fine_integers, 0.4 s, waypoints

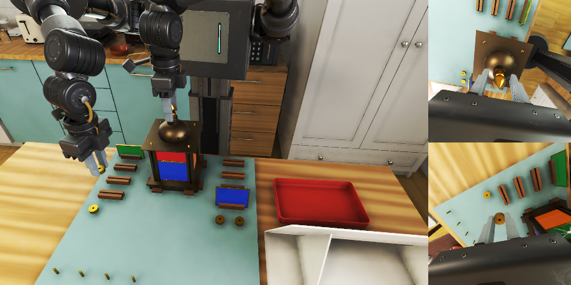R 612 -145 159, 0 0 -100, -99 11 0, 22. L 458 4 250, 0 0 -100, -100 -9 0, 46. Base. Camera 1005 224 610, -77 -14 -63, -19 98 1
61157,-14514,15902,20955,-23390,26,2232,45823,415,24978,-23239,21127,71,4560,0,0,0

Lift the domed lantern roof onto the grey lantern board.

63494,-13393,11865,17579,-26012,89,1274,45777,440,23996,-23269,21160,21,0,1,1,4
